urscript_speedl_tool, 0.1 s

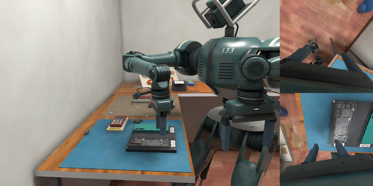R 67 320 744, 0 100 0, -15 0 99, 54. L 278 280 528, 0 100 0, -99 0 -14, 110. Base. Camera 429, -1 23 97, 100 4 0

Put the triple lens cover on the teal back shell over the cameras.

speedl(in_tool([0.020, 0.020, -0.011, 0.00, 0.00, 0.00]), a=5) # right
rq_move(131) # right
speedl(in_tool([0.000, 0.000, 0.000, 0.00, 0.00, 0.00]), a=5) # left
rq_move(0) # left
set_base([0.000, 0.000, 0.00])
